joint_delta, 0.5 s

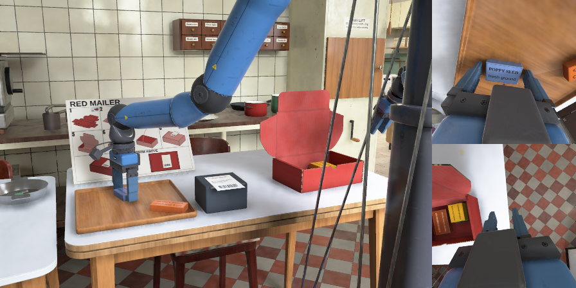R joints 25 -6 117 17 -83 -32, 476 -325 921, 52 9 -85, 16 -99 0, 36. L joints 42 24 57 0 -82 -110, 448 544 781, 0 0 -100, -93 -37 0, 92. Torso joints 736. Base. Camera -668 563 1165, 94 -25 -22, -26 -97 0

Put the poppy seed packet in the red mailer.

L500501500500500500470 B500500500
